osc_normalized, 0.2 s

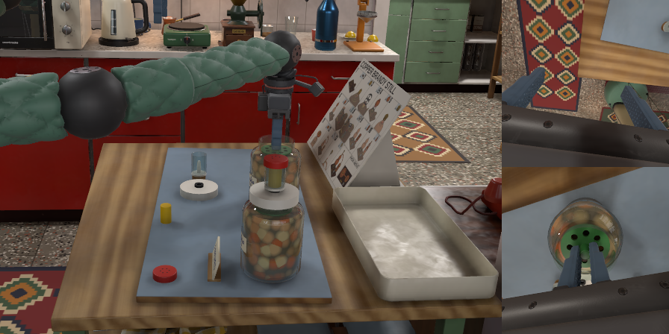R 932 256 168, 0 0 -100, 0 -100 0, 13. L 618 683 377, 0 0 -100, 0 -100 0, 110. Camera 862 -1163 661, 1 93 -36, 100 0 4

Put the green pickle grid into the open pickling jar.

[0.003, 0.004, -0.025, 0.000, 0.000, 0.000, 0.99, -0.001, 0.001, 0.000, 0.000, 0.000, 0.000, -1.00]
